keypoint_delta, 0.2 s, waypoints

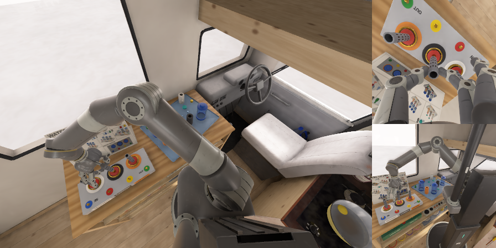R -464 714 182, 0 100 0, -38 0 -93, 19, tips 0 -24 175, 30 95 176, 0 19 178, -30 100 175. Base. Camera 898, 0 84 55, 100 0 0

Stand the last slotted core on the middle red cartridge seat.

R500504499494501487505500514t500508497i500500500m500485495r500500500 B500500500
